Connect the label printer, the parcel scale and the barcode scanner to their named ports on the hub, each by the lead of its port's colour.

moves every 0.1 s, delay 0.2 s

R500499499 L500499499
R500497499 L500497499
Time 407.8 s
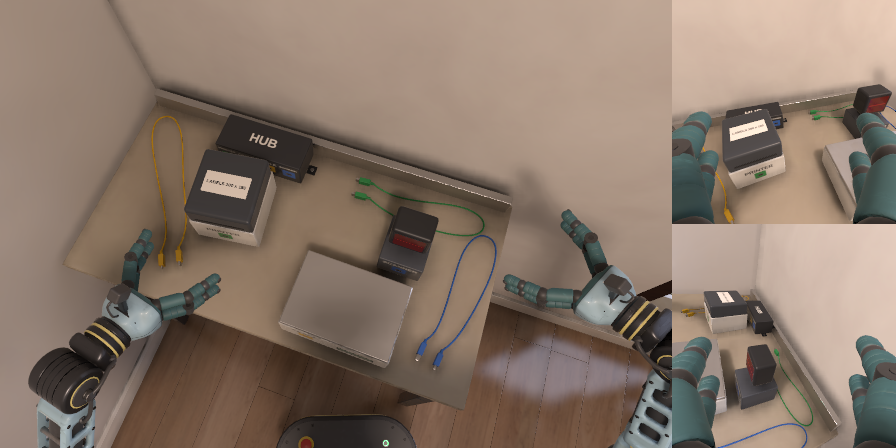C568 R582683312436528571568478570112t519434631i519566631m481566631r481434631e622730228 L441692309548530582585507448112t519566631i519434631m481434631r481566631e402729211

R500490499e500490500 L500490499e499490501
R500480499e500481500 L500480499e500481500
R500472499e500473500 L500472499e500473500
R500469498e500470500 L500469498e500471500
R500472498e499472499 L500472498e501472499
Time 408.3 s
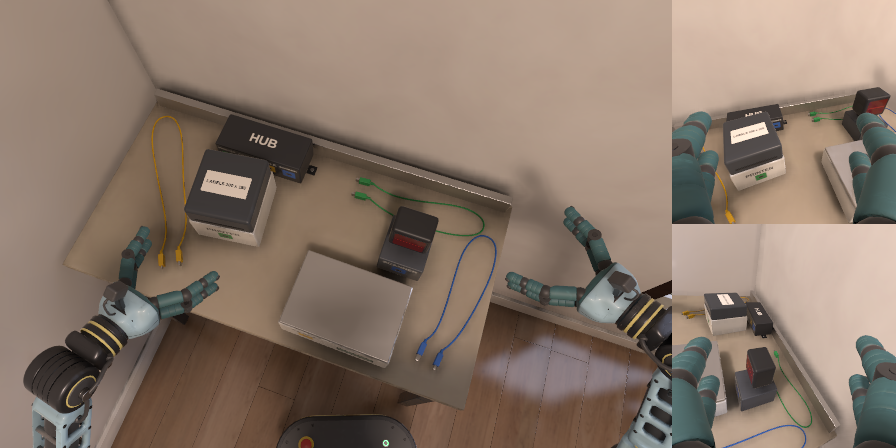C568 R582678312436528571568478570112t519434631i519566631m481566631r481434631e622724229 L441687310548530582585507448112t519566631i519434631m481434631r481566631e402724211

R500479499e498479498 L500479499e502478498
Le501488498
hold
hold
hold
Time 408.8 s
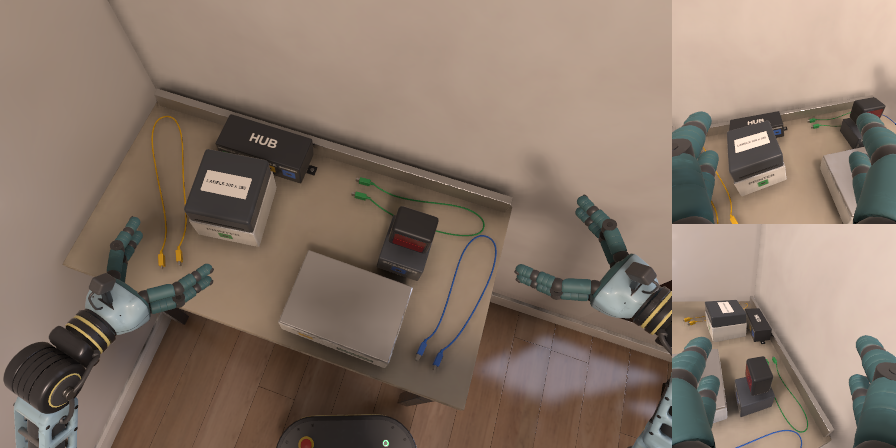C568 R582670312436528571568478570112t519434631i519566631m481566631r481434631e622717228 L441679310548530582585507448112t519566631i519434631m481434631r481566631e402716211

B500503494
B499510480
B498518463
B497526448
B497532438
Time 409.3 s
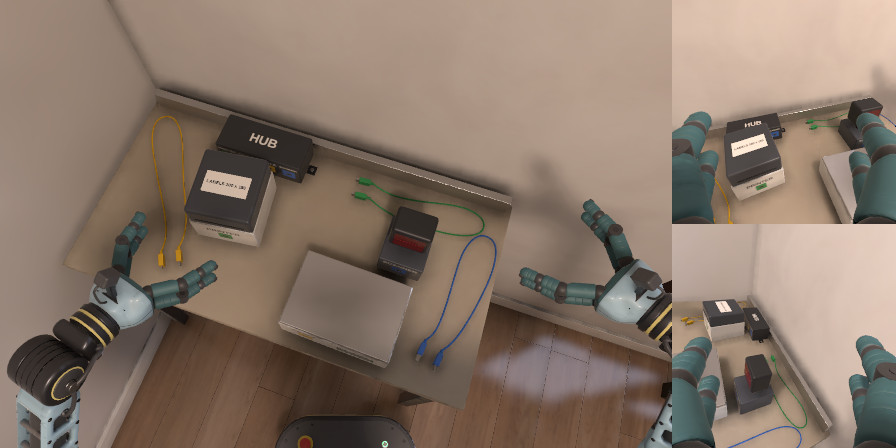C568 R586670308440528575572478566112t519434631i519566631m481566631r481434631e620717222 L444679313552530580582507443112t519566631i519434631m481434631r481566631e399716216

B497535430
B497536427
B497536428
B497533435
B498527445
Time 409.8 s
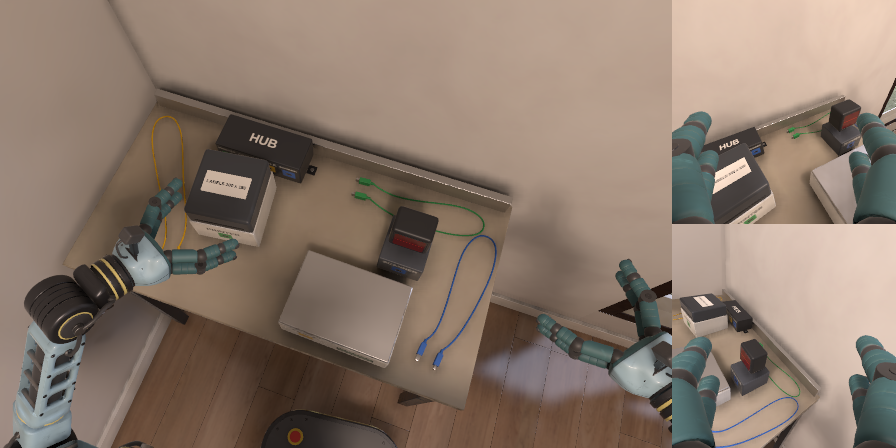C568 R590670286460528587585478547112t519434631i519566631m481566631r481434631e604717195 L455679325570530564566507425112t519566631i519434631m481434631r481566631e389716243

B498520458
B499513474
B499505489
hold
L501499498
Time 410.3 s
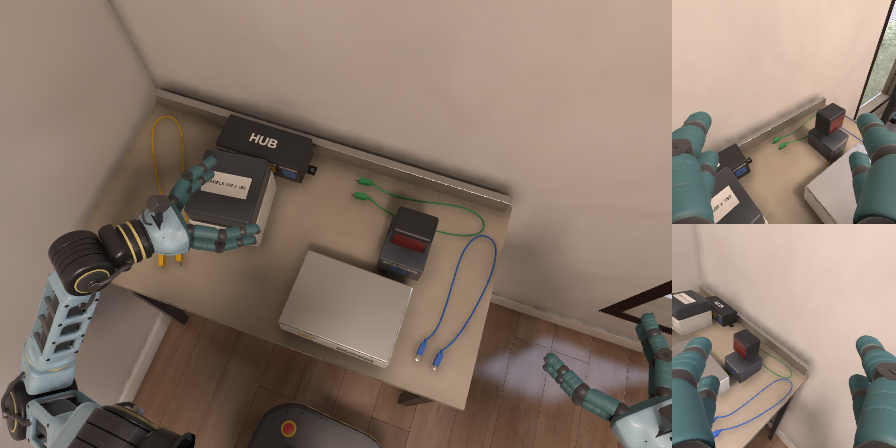C568 R591670274472528592591478535112t519434631i519566631m481566631r481434631e593717182 L462679331578530555555507417112t519566631i519434631m481434631r481566631e386716258

hold
hold
hold
hold
hold
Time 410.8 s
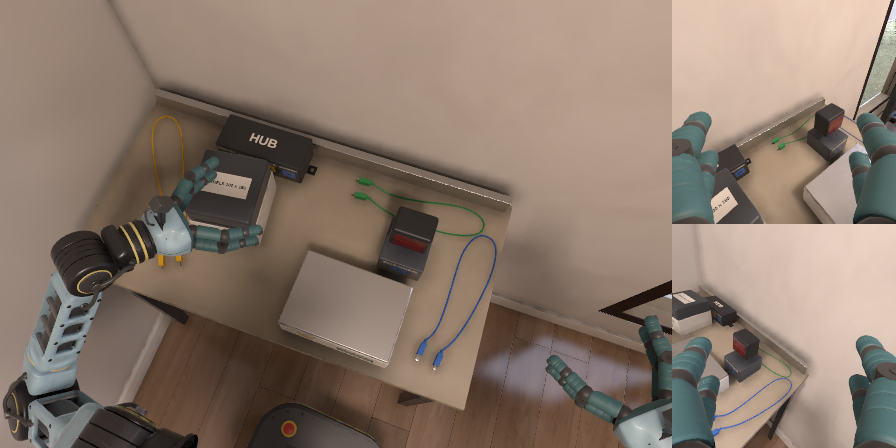C568 R592670274471528592591478535112t519434631i519566631m481566631r481434631e593717182 L462679331578530555555507417112t519566631i519434631m481434631r481566631e386716257

R483495499501492508500t500502500i500498500m500498500r500502500 L509495487494507493500t500498500i500503500m500503500r500497500
R466490499502484517500t500506502i500490503m500490503r500510503 L518491476488515487500t500488500i500512500m500512500r500488500
R454484498502478524500t500501500i500499500m500499500r500501500 L524486467483521481500t500488500i500512500m500512500r500488500
R452481495502476527500 L523482465481523479500t500489500i500511500m500511500r500489500
R455477492502476527500t500498499 L519476465481522478500t500489500i500511500m500511500r500489500
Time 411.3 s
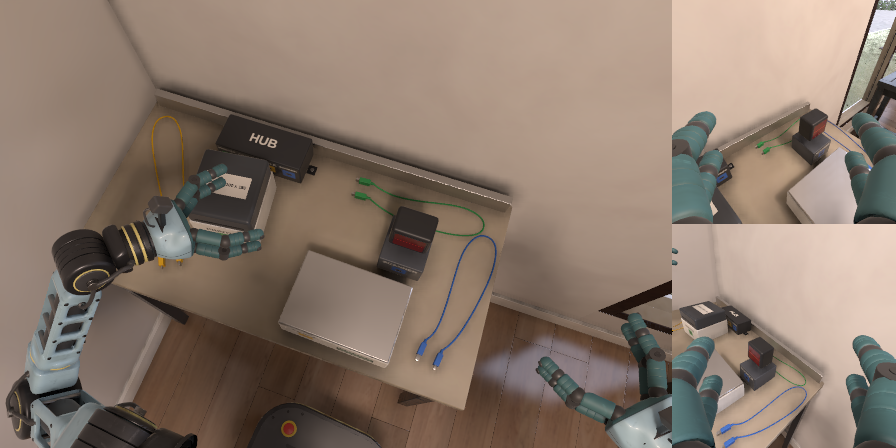C568 R583667274456522587588490547107t519438632i519561633m481561633r481439633e593718184 L467677325587526542545492411098t519556631i519443631m481443631r481557631e387717259

R458475489502476528500i500502499m500502499 L515472466480522478500t500489500i500511500m500511500r500489500
R463472486501476528500 L510467468480522477500t500489500i500511500m500511500r500489500
R467471485500476528500 L506465471480522476500t500489500i500511500m500511500r500489500
R472470484499476528500 L501462476480520476500t500489500i500511500m500511500r500489500
R476469484498476528500 L497461480480519476500t500489500i500511500m500511500r500489500
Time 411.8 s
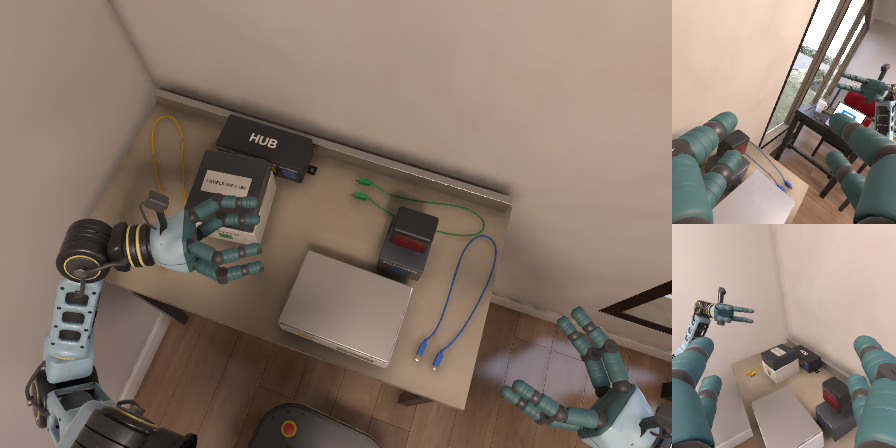C568 R565656269424495565562523575112t519436631i519564631m481564631r481436631e590721192 L474663310600499505504455411063t519539631i519459631m481459631r481541631e393721263

R481468484497476529500 L493460485480519476500t500495500i500511500m500511500r500489500
R486468484496477528500 L489459489479518476500t500495500i500505500m500505500r500495500
R491468486495477528500 L485459496478517476500t500499500
R495469487494478528500 L482460503477516476500t500488497i500515496m500515496r500485496
R498470489493478528500 L480462510476515476500t500498499i500503499m500503499r500498499
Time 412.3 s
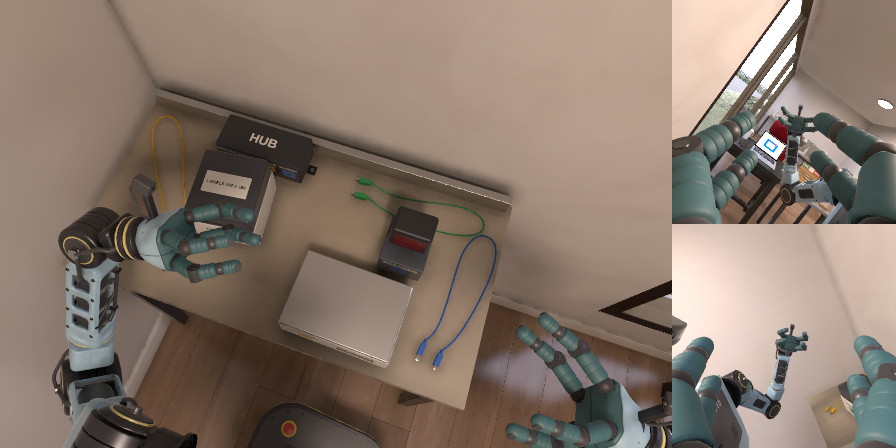C568 R558643263415468541525544586112t519436631i519564631m481564631r481436631e587724200 L471648305594468487468438428045t519530631i519469632m481469632r481531632e401724267

R502471492492478528500 L479464517475514477500t500489497i500517495m500517495r500483495
R505472496491478527500 L478467525474512478500t500504501i500495501m500495501r500504501
R508474500490478526500 L479471534472511479500
R510476505488478526500 L481477545471509480500
R511479509486479526500 L484484554469507481500
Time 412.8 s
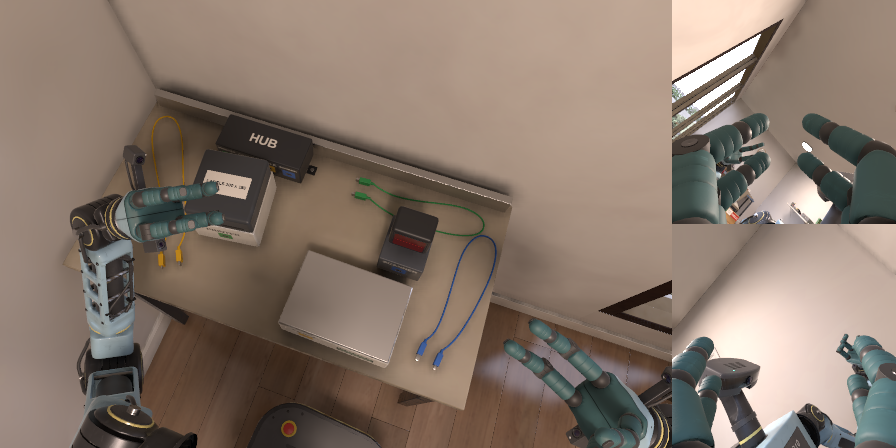C568 R559630260423439521478555580112t519436631i519564631m481564631r481436631e583726208 L462632313575435488436434462033t519526630i519476630m481476630r481523630e409727272

R512482515484479525500 L490493564468502485500
R511485520483480524500 L496503572468499489500
R509488527482480523500 L501512576469494493500
R506492534480481522500 L504519577469491496500
R502497542477482521500 L505525576469488499500
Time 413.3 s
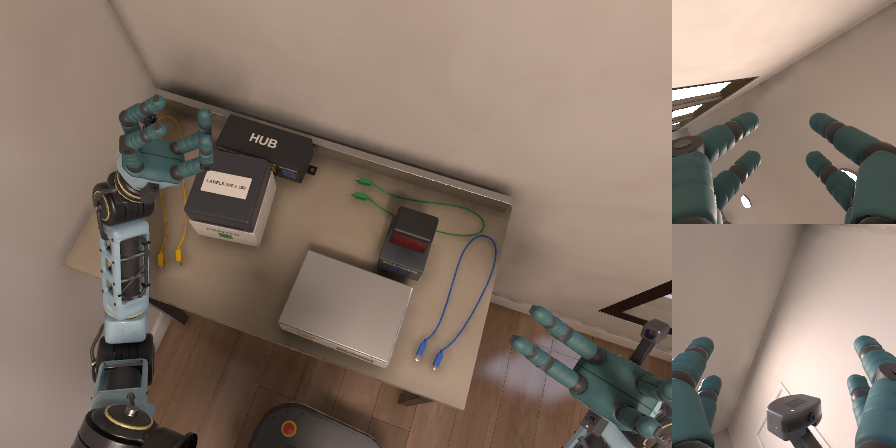C568 R564622267443419517437556554112t519436631i519564631m481564631r481436631e579727213 L458629340559421516421440493040t519528631i519472631m481472631r481527631e412725276

R497502548475483519500 L504530574469487500500
R491508555472486517500 L502535572469485502500
R488514560470488516500 L500540570469485502500
R486520563468490515500 L498545567469484503500
R484524563468492515500 L496549563469483504500
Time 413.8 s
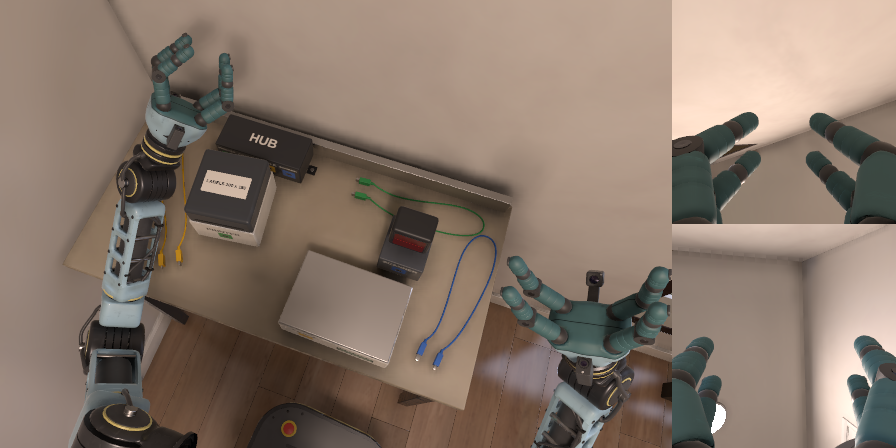C568 R562624291461416538412546513112t519436631i519564631m481564631r481436631e580725216 L459644375550439561420441507040t519528631i519472631m481472631r481527631e406719281

R483530562467494514500 L493554559468482505500
R482534560466496513500 L490557555468481505500e475453519
R482540558466497512500 L485561551468480506500
R482545555465499512500 L483564546468480507500
R482551551465500512500 L480565541468479508500
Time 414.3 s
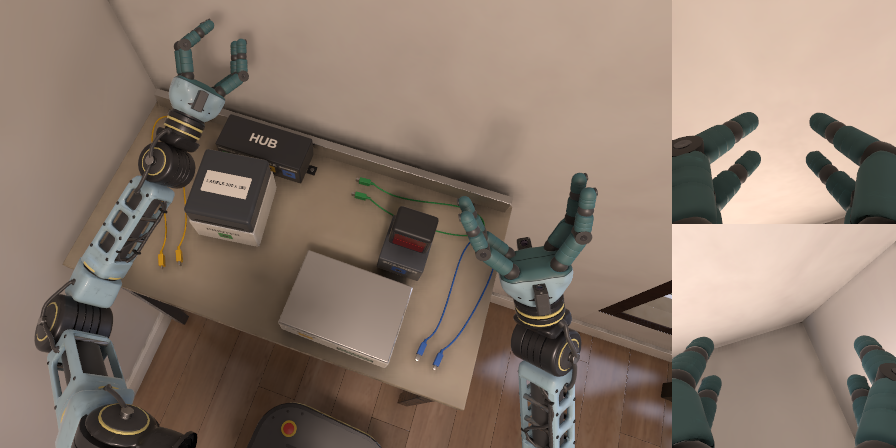C568 R555638318472435571405528487112t519436631i519564631m481564631r481436631e586719218 L456667400533475591420442513040t519528631i519472631m481472631r481527631e396703288

R480555546465502511500 L479565535469479508500
R479559540465504510500e508481517 L480564528468481507500
R478563535464505509500e502485519 L482564521467483504500
R477567529464506508500e496490521 L485563512466485500500
R476570522464507508500 L487561505466486497500
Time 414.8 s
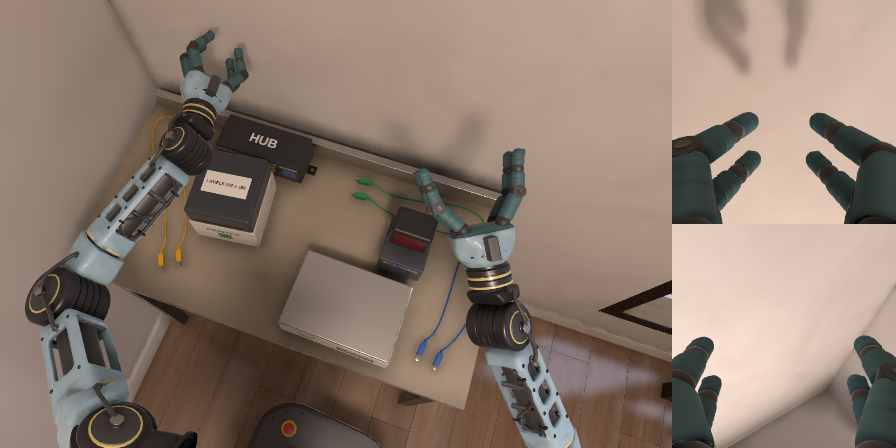C568 R547659335481469593402506482112t519436631i519564631m481564631r481436631e590712224 L448692413510515598420442517040t519528631i519472631m481472631r481527631e400695295

R478572514465508507500 L490557497466487494500
R479573507465510506500 L492552491466488491500
R482573499466511505500 L495547484466489489500
R485572492466513504500 L497543479467489488500
R489571483467515502500 L499536476467490487500
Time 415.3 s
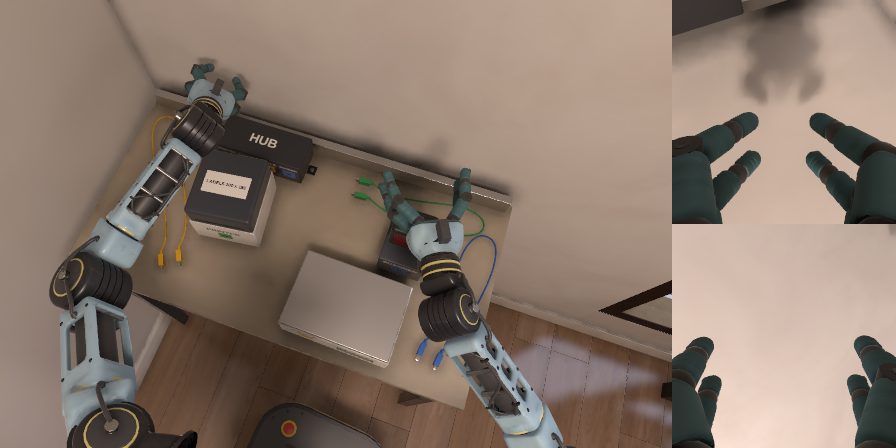C568 R538694342496521598401489498112t519436631i519564631m481564631r481436631e584712232 L443719412497563578410464526040t519528631i519472631m481472631r481527631e409694300

R493569477467516500500 L500530473468490486500
R499566470468518497500 L501521471469489484500
R503559467471519495500 L502514471471489484500
R504540473480514495500 L502507478480492488500
R503520484489508497500 L501502487489496494500
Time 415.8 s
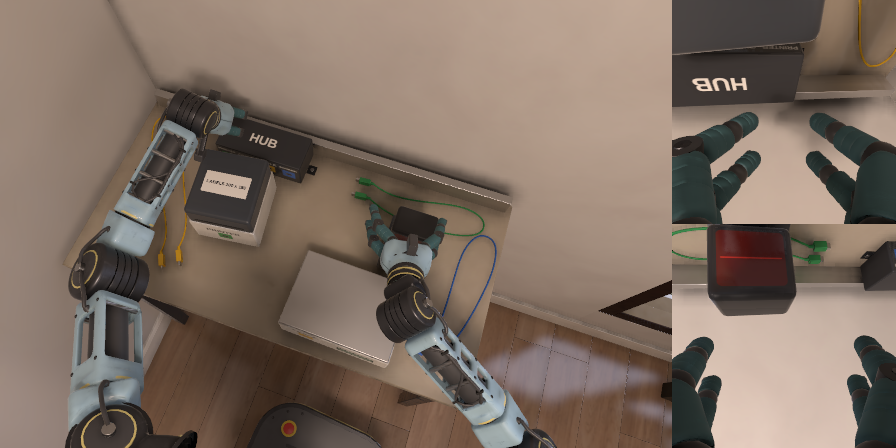C568 R536720333516557580403495523112t519436631i519564631m481564631r481436631e576716236 L443731402504588547403493522040t519528631i519472631m481472631r481527631e415692304

hold
hold
hold
R501499499
hold
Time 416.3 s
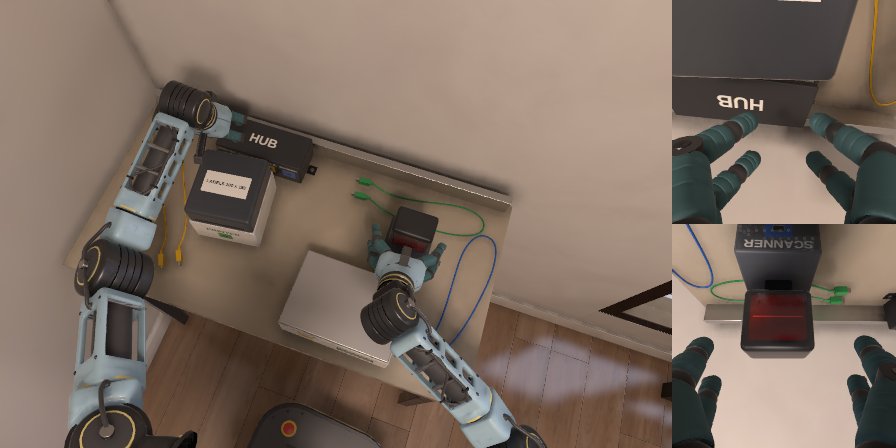C568 R537725329523564573405500530112t519436631i519564631m481564631r481436631e574717237 L443732399507592538402500519040t519528631i519472631m481472631r481527631e417691304

R501499498 L501498498
L501498497
R502499498
hold
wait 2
R504508507500501500500t500502500i500498500m500498500r500502500 L503507499
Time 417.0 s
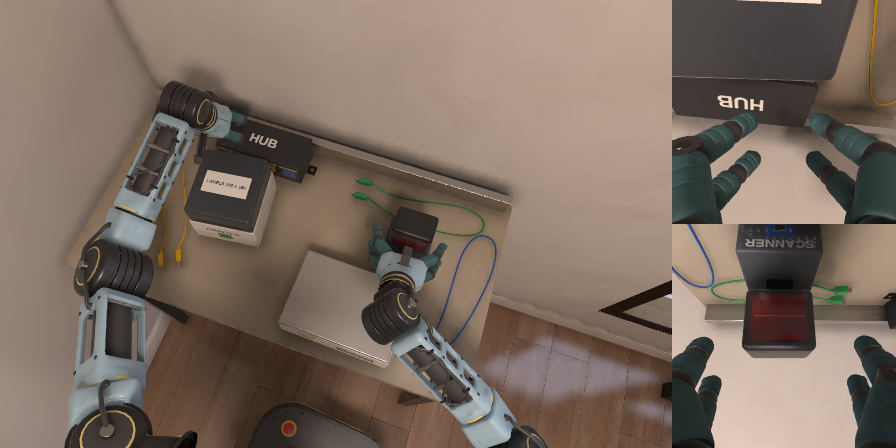C568 R537725329523564573405500530112t519436631i519564631m481564631r481436631e574717236 L443731398507592538402500518040t519528631i519472631m481472631r481527631e416691304

R508517516t500508502i500487503m500487503r500513503 L506515500
R512524522500501501500t500503500i500497500m500497500r500503500 L508522501500501500500
R513526524500501501500t500512502i500482503m500482503r500518503 L508523501
R511523521t500498499i500503499m500503499r500497499 L507519498
R509519518i500505498m500505498r500495498 L505514494
R507516516 L501508489
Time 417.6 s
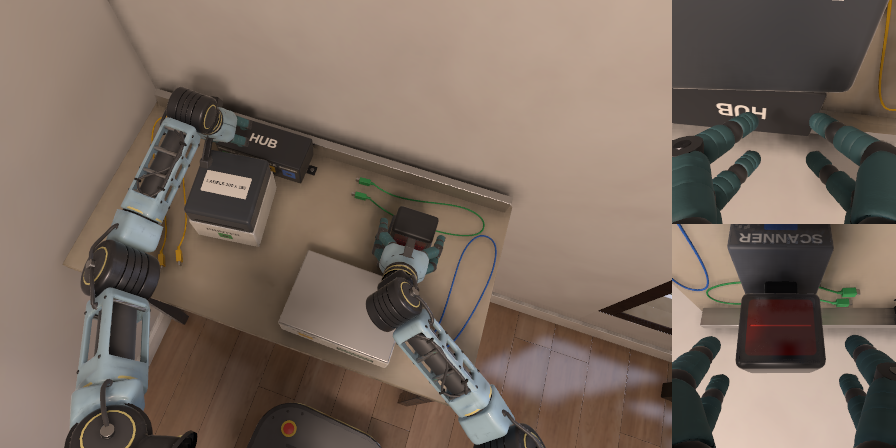C568 R541733337524565572405500531092t519445633i519553633m481553633r481447634e572717238 L446739399508592538402500519040t519528631i519472631m481472631r481527631e419693304

R506514515501500500500t500502499i500500498m500500498r500500498 L499503486
R505510510 L499500484
R503505505t500504500i500495500m500495500r500504500 L501499482
Rt500505500i500495500m500495500r500505500 L502499479
Rt500505500i500494500m500494500r500505500 L503499475
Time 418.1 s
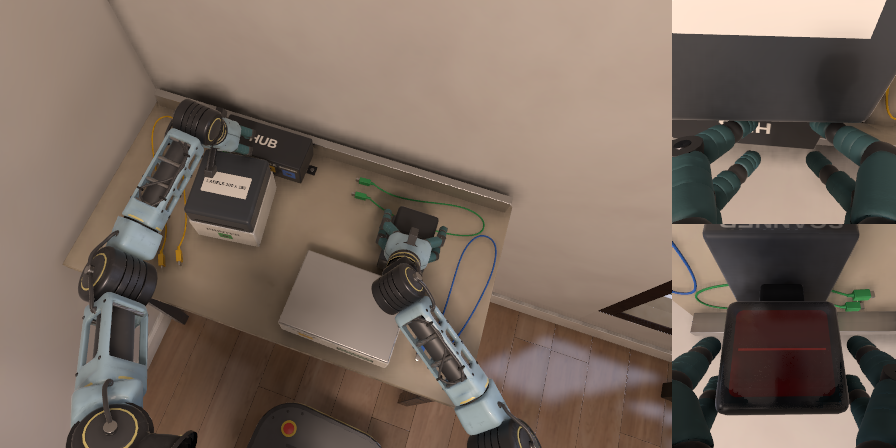C568 R543740344524564573405500532097t519443631i519557631m481557631r481443631e570716239 L446742396508592539402500520040t518528631i519472631m481472631r481527631e415697302

Rr500505500 L503499473t501498500
Rt500505500i500495500m500495500r500505500 L503500473t501497500
Rt500505500i500494500m500494500r500505500 L504499475i500497501
Rt500500499r500501500 L504500476
Rt500499500i500494500m500494500r500499500 L504500476t501496499
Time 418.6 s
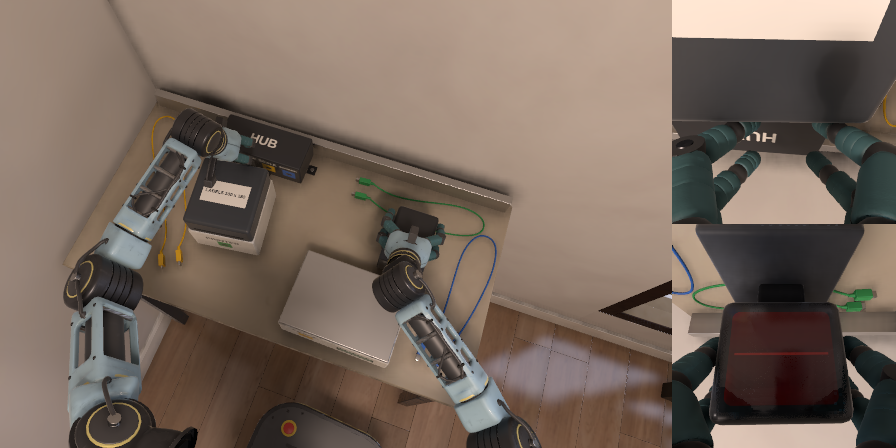C568 R543740344524564573405500532085t519449631i519550631m481550631r481449631e571716239 L447741389508592539402500520040t518530631i519474631m481472631r481527631e408699298

Rt500507501i500490501m500490501r500511501 L504500475t502496499i500496500
Rt500522500i500472498m500472498r500532498 L504501474t502495499
Rt500534496i500456491m500457491r500550491 L504501475
Rt500536495i500452488m500452488r500552488 L504500480i500496500
Rt500534495i500451487 Lt501495499
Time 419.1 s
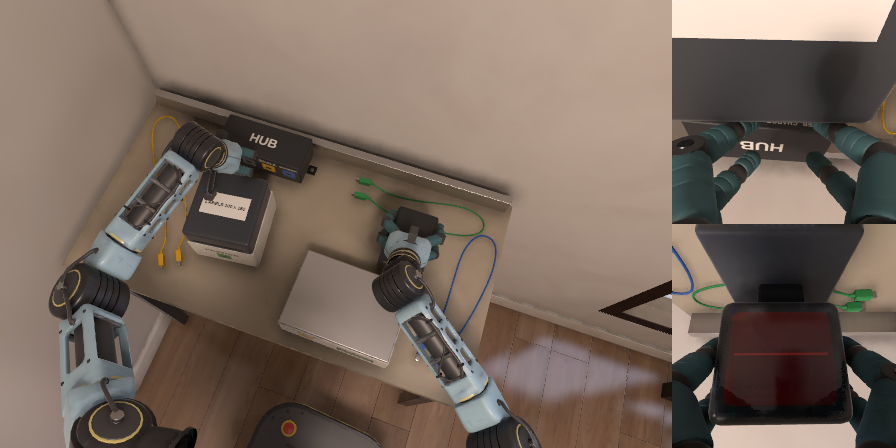C568 R543740344524564573405500532079t519451631i519546631m481546631r481451631e571716239 L448741382508592538402500520040t519529631i519473631m481472631r481527631e403700295

Rm500451487 Li500496500
hold
hold
R500493497 L503500488
R501488497500499500500 L504500483t501495500
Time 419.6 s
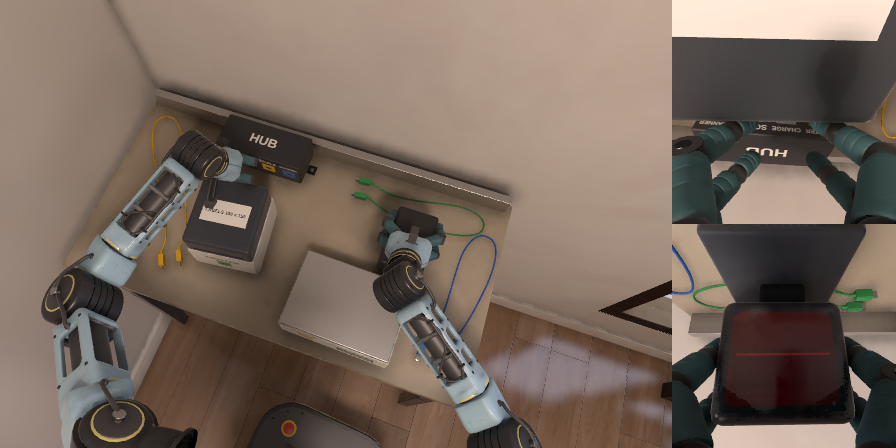C568 R543740344524564573405500532078t519452631i519546631m481546631r481452631e571716239 L448741379508592538402500521041t519529631i519472631m481472631r481527631e402700294

R503486496500493500500 L505500479i500497501
R505486495501487500500 L506500475
R507488492501481500500 L506500473
R508491490501479500500 L507500471t501493499
R509492490501478500500 L507502471
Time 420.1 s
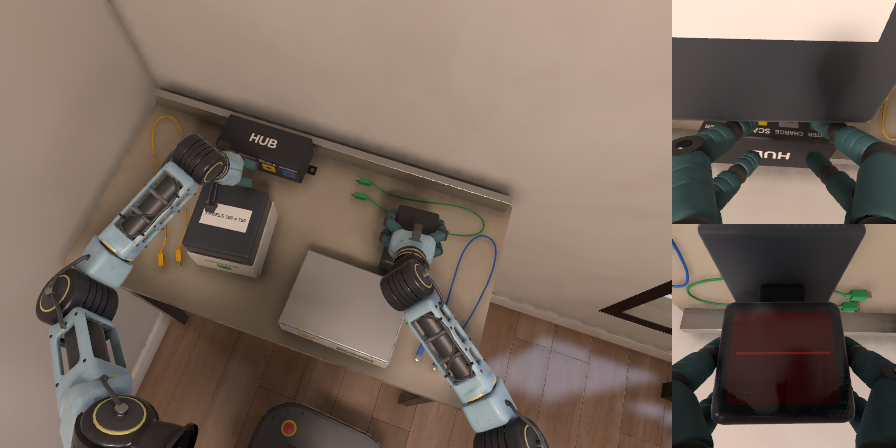C568 R544738344515565575402500520078t519452631i519546631m481546631r481452631e575715237 L449741376508592538402499521042t518530632i519472631m481472631r481527631e399700292

R510493492501478500500 L506501475
R510490492500477500500 L505501476t502494499i500497500
R510490492500477500500 L505501476
R510490491501477500500 L506501475
R510492491501478501500 L507502473
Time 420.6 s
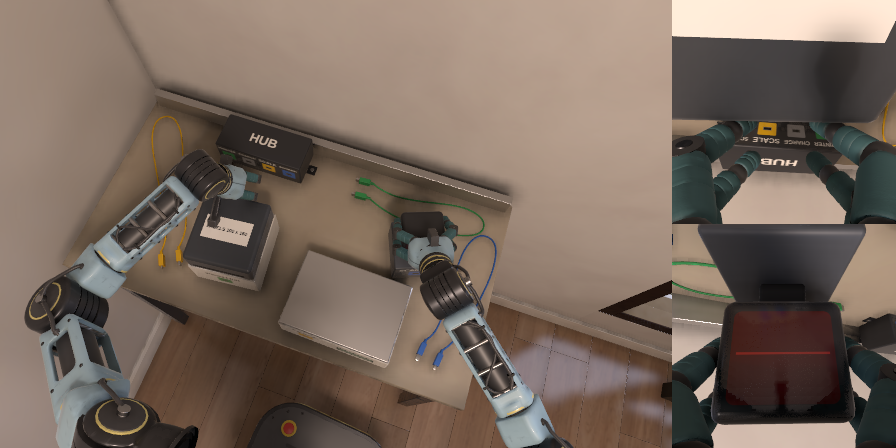C568 R548737342488565575401500484078t519452631i519546631m481546631r481452631e586712231 L451741368508592538402499521041t518528631i519471632m481472631r481527631e396700290

R509493492501478501500 L507501473500498499500i500498499
R509493493501479500500 L506501473
R507496494501485500500 L505500475
R505498495 L505501476i500499500
R502501495 L504501479
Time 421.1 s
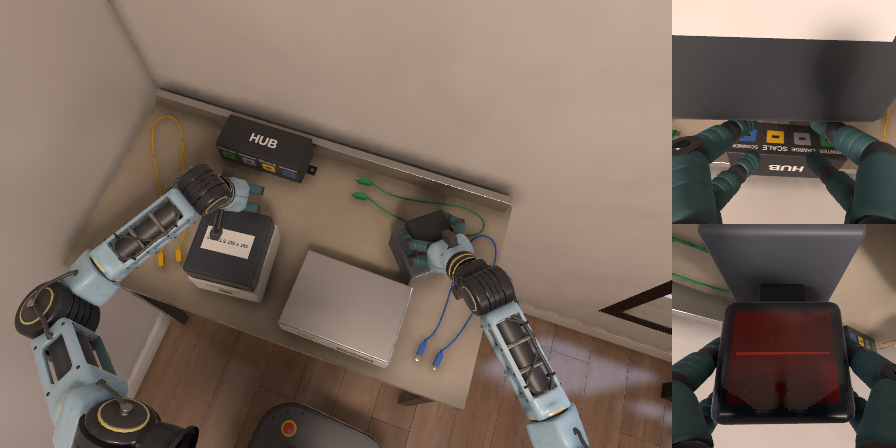C568 R550737341468564569409500458078t519452631i519546631m481546631r481452631e592707228 L453741362508592538402499522041t519528631i519471631m481472631r481527631e393699287

R501503495 Lt501494498
hold
hold
hold
Li500500501
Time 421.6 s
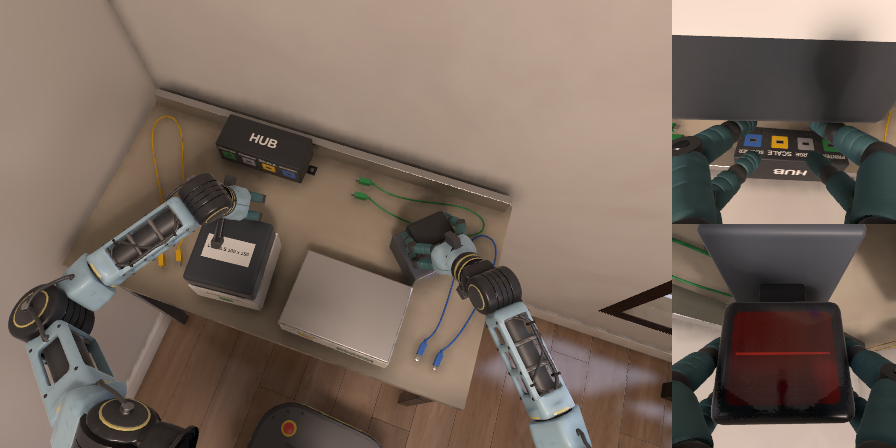C568 R551740341466564569410500456078t519452631i519546631m481546631r481452631e592707228 L454741358508592538402500522040t519527630i519471631m481472631r481527631e391699286

L502500493
Lt501496500i500501501
hold
Li500501500
hold
hold
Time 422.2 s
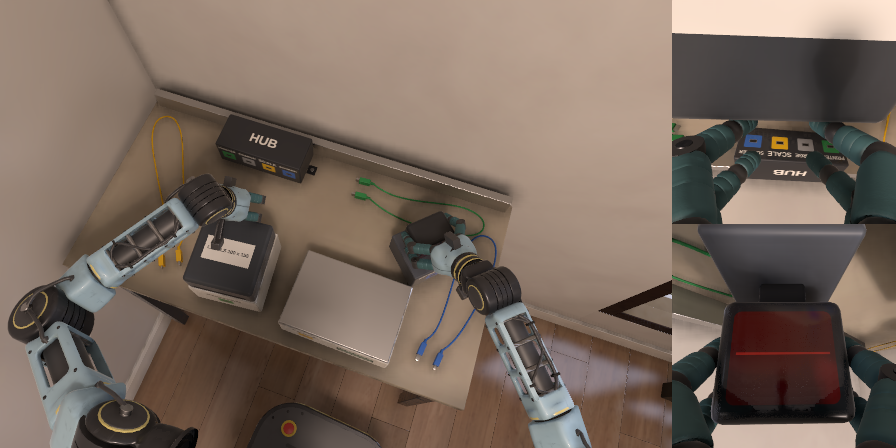C568 R551740340466564569410500456078t519452631i519546631m481546631r481452631e592707228 L454741358508592538402500521040t519527631i519471632m481472631r481527631e391699286

hold
Lt500496500
Lt500497500
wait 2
Lt500498499
Lt500499499
Lt500499500
hold
Lt500500501
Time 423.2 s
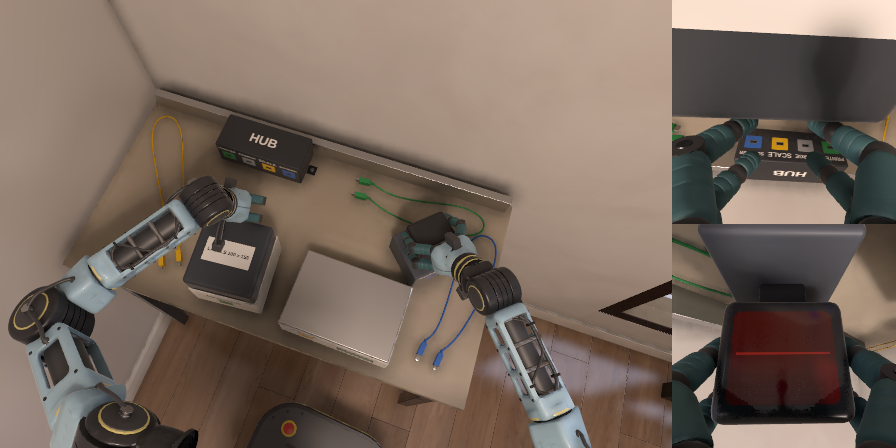C568 R551740340466564569410500456078t519452631i519546631m481546631r481452631e592707228 L454741357508592538402500520039t519526631i519472632m481472631r481527631e392699286

hold
Lt500501500
hold
R500496496 L501498501
R501496494 L502497507
R501497493 L502489510t501501500
R501499494 L502480508t500501500
R501500495 L501468501
Rt500532496i501453489m501454489r501548490 L499461493
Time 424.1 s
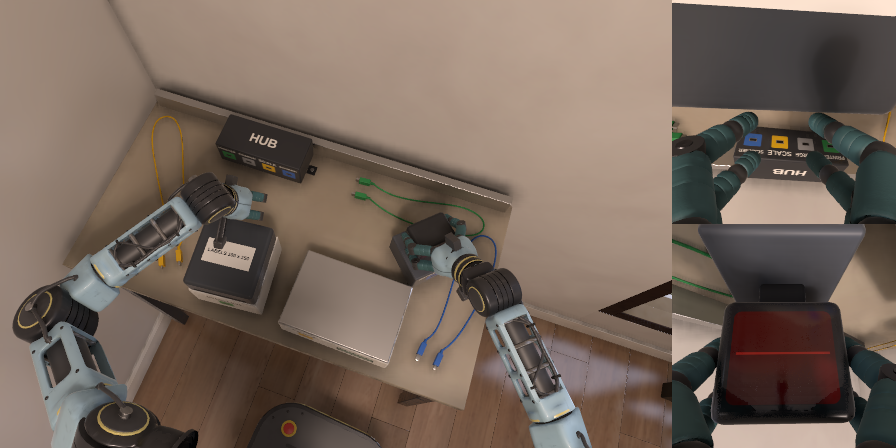C568 R551740340466564569410500456078t519452631i519546631m481546631r481452631e592707227 L455740360508592538402500520040t519528631i519472632m481472631r481527631e394700288

R500503496t500516500i500476498m500477498r500524499 L498465490
Rt500499500i500501500m500501500r500499500 L499477492
Rt500498500i500502500m500502500r500498500
R500503496t500496500i500504500m500504500r500496500
Rt500490500i500512500m500513500r500490500
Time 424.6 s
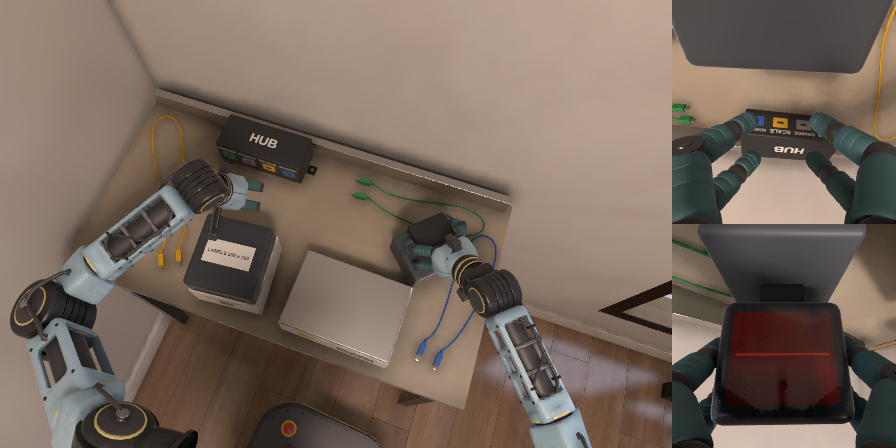C568 R551740340466564569410500456082t519449631i519548631m481547631r481449631e592707228 L454728358508592538402500520040t519528631i519472632m481472631r481527631e393697289

Rt500487500i500514500m500514500r500487500
Rt500491500i500510500m500510500r500492500
Rt500498500r500498500
hold
Lt500499500i500502499m500501500r500499500
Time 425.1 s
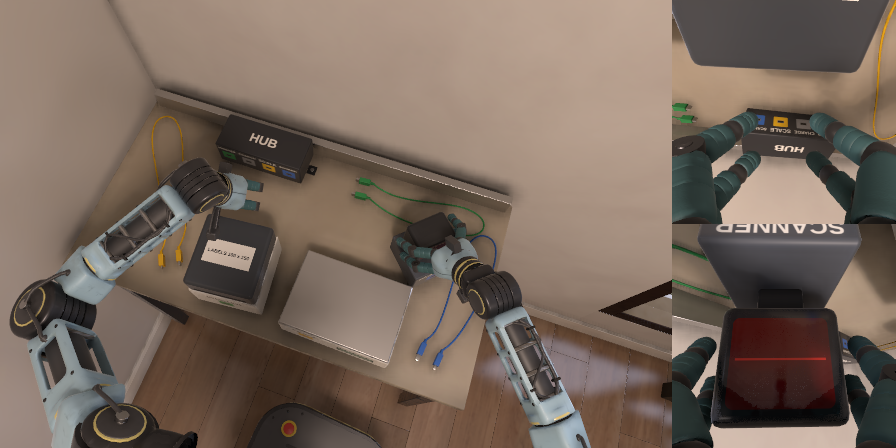C568 R551740339466564569410500456108t519437631i519561631m481561631r481437631e592708227 L455728358508592538402500520040t519528631i519472632m481472631r481527631e393697289

L510496490500491498500t500495500i500505499m500505500r500496500
L525492477500478495500i500505500
L540491465500466493500t500499500i500502500m500501500r500499500
L549492459500460492500t500492498i500514497m500513497r500487497
R502496495 L551497457500458491500t500498500i500503500m500502500r500498500e548520516
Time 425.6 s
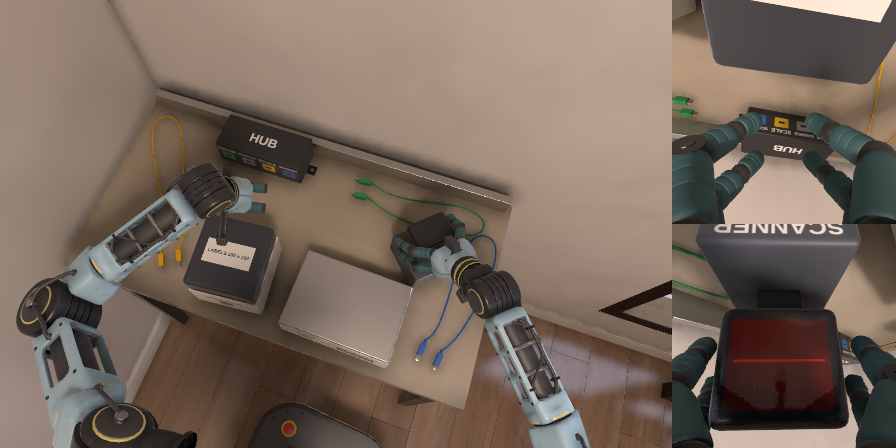C568 R551741339466564569410500456107t519439631i519561631m481561631r481439631e592708227 L461726353504592539400504501032t519524631i519476631m481476631r481524631e397699291

R504492491 L551502457500457491500t500490497i500514496m500514496r500486496e547511517
R507486484 L549507457500457490500t500503501i500495501m500496501r500504501e545503517
R509481478 L549510458500457490500e546498517
R512475472 L549512458499458490500r500508502e545491518
R515471468t500502500i500499500m500499500r500501500 L549513458499458490500e546483519
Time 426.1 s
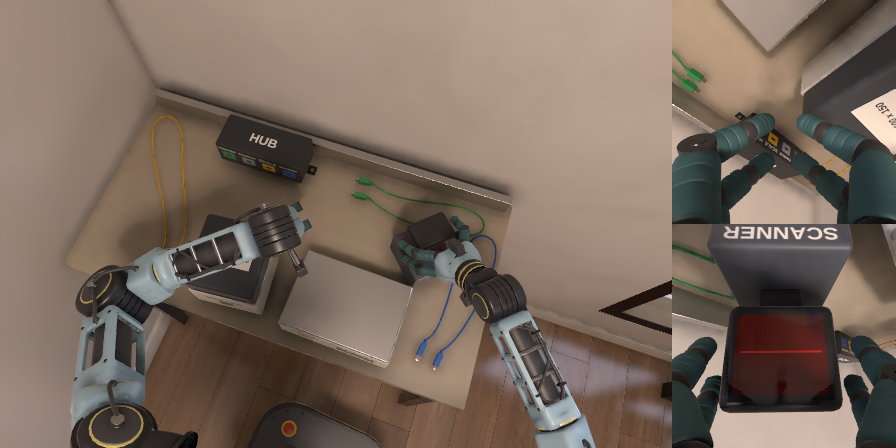C568 R553737335467564569410500456107t519439631i519561631m481561631r481439631e595706224 L482728336492592538419517444023t519521631i519481630m481481630r481519630e416704298

R516471460495498502500t500513500i500488500m500488500r500512500 L548513458499457491500e547479517
R517476452486496504500 L548513458500457491500e550482512
R517480445479494507500t500512500i500489500m500489500r500511500 L548513458500457490500e552487506
R517483441475493508500t500512500i500489500m500489500r500511500 L548514458500457490500e552494499
R517484440474492509500t500513500i500488500m500489500r500511500 L548514459499457489500e551495495
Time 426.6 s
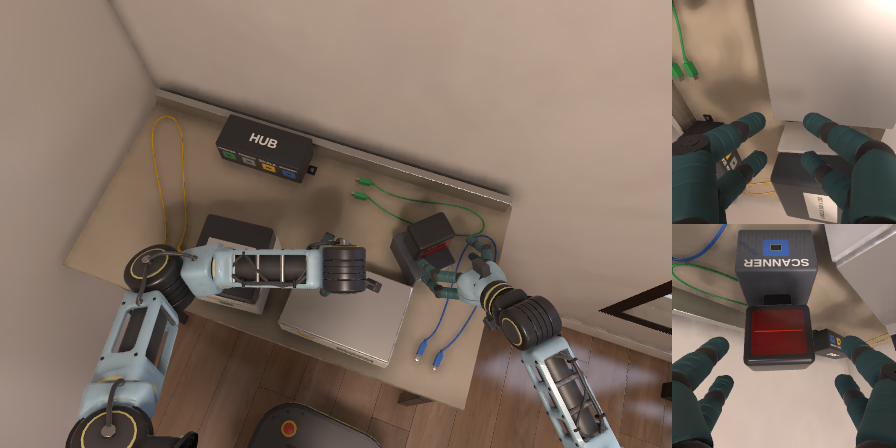C568 R560727318463570561411492455083t519451631i519551631m481550631r481450631e604699213 L502733319483594531468524408029t519523631i519477631m481478631r481523631e437698305

R517484440473492509500t500512500i500489500m500489500r500511500 L548514459499457489500e549494492
R517484440473492509500t500512500i500489500m500489500r500511500 L547514459499457489500e547489491
R516484440473492509500t500512500i500488500m500489500r500511500 L547514458500457490500e546484490
R516484440473492509500t500511500i500488500m500488500r500512500 L547513458500458490500e544483488
R516484440473492509500t500505500i500488500m500488500r500512500 L547513459500458490500e543489483
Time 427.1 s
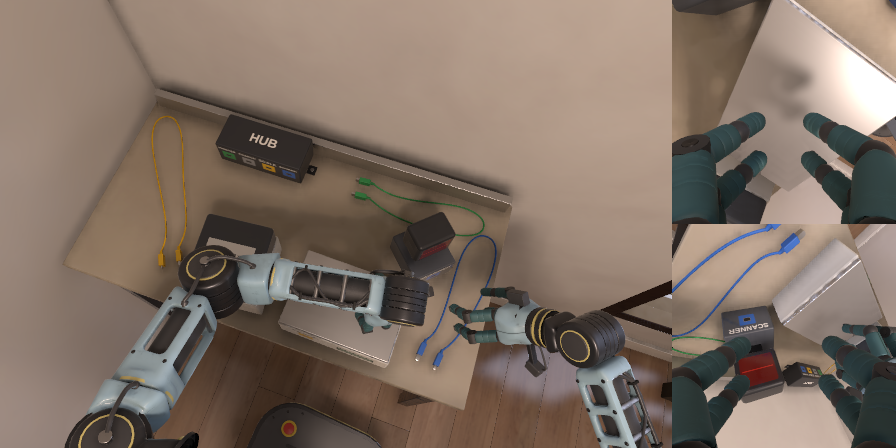C568 R567721293449581528418464455049t519470631i519535631m481535631r481465632e609691204 L523740302480596519531524408029t519523631i519477631m481478631r481523631e458694302

R517485440473492509500t500503500i500494500m500494500r500506500 L547515460499458489500e539501477
R517485441473492509500 L545518460499458489500e536510472
R516485441473492510500t500509498i500488497m500488497r500512497 L539527465499464490500e529515472
R516486441473492510500t500501500i500497499m500496499r500504499 L530538472500472492500
R512488452478493508500i500499500m500499500r500501500 L519537482500482495500
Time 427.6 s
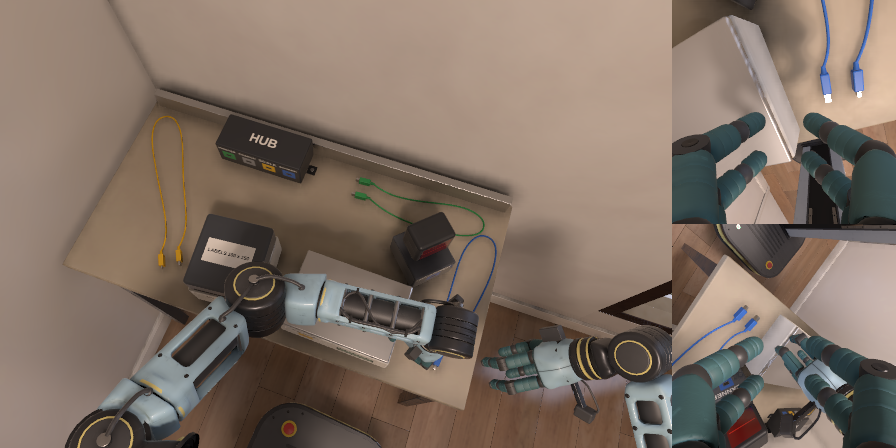C568 R575715268438578492428440465030t519478631i519524631m481524631r481476631e611686197 L542747286485598509579517442029t519523631i519477631m481478631r481523631e475694293

R507492470 L509525491
R502496487
hold
Ri500501500
hold
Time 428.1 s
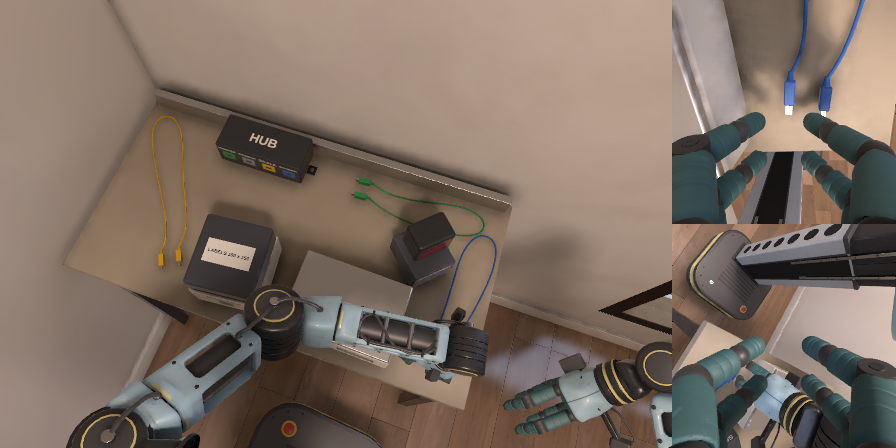C568 R578712255434571474435429473029t519477631i519522631m481523631r481477631e611684194 L548757281487599506588514455029t519523631i519477631m481478631r481523631e478698287

hold
hold
R497500500 L498500500
hold
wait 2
R498499499
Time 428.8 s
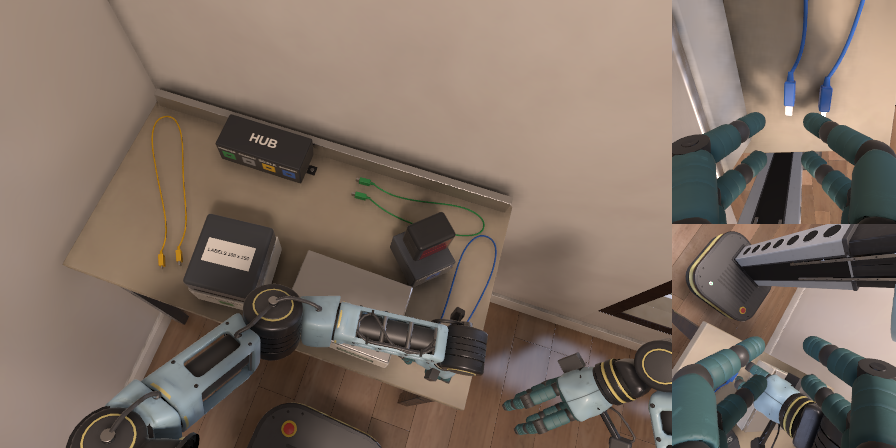C568 R578713255434570473435429473030t519477631i519523631m481523631r481477631e611684194 L547757281488599506588514455029t519523631i519477631m481478631r481523631e478698288

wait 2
L498515499499499497500t500499500r500499500
L497530499498499495500t500494498i500509498m500508498r500491498
L497535499497499495500t500497500i500503500m500503500r500497500
L497530499t500493498i500511497m500511497r500489497
L498523499t500501501i500499501m500499501r500501501
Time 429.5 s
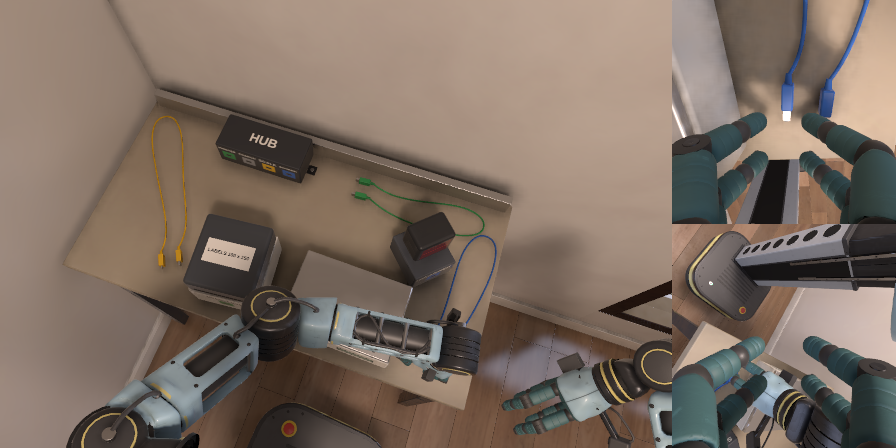C568 R578712255434570474435429473030t519477631i519523631m481523631r481477631e611684194 L547764281491600504589510455021t519519630i519482630m481481630r481518630e476702287

L499519499t500501501
L499513499
hold
hold
Lt500496500i500505500m500504500r500496500
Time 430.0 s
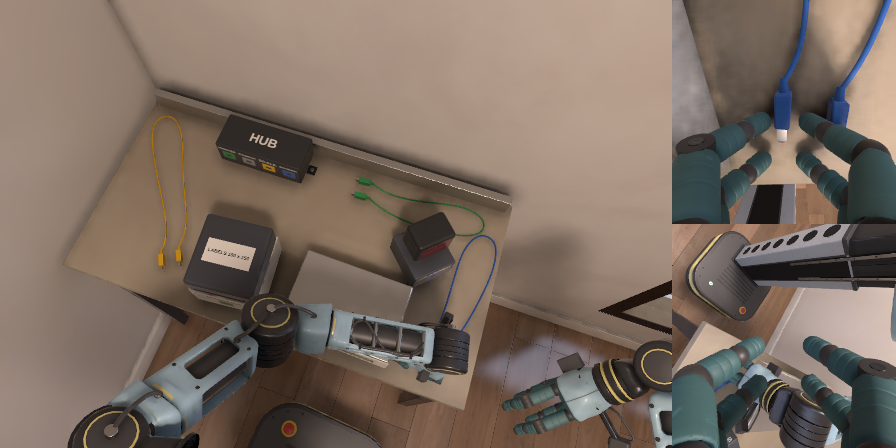C568 R578712255434570474435429473030t519477631i519523631m481523631r481477631e611684194 L547771281493600503589508455021t519519631i519481631m481481631r481519631e476705285

hold
Lt500495500r500496500
Lt500496500i500505500m500504500r500496500
Lt500496500i500505500m500504500r500496500
Lt500496500i500505500m500504500r500496500
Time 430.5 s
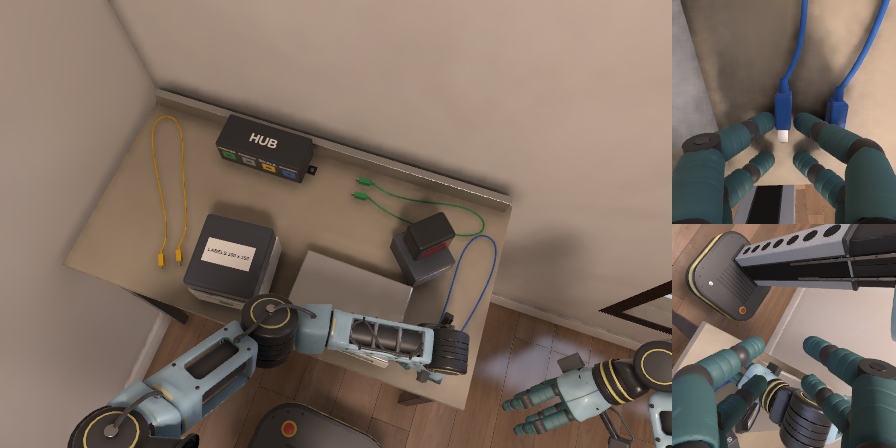C568 R578713255434570474435429473030t519477631i519523631m481523631r481477631e611684194 L547771281493600503589508455011t519514631i519486631m481485631r481515631e476705285

Lt500501500i500499500m500504500r500496500
Lm500504500r500496500
Lm500504500r500496500
Lm500504500r500496500
Lm500504500r500496500
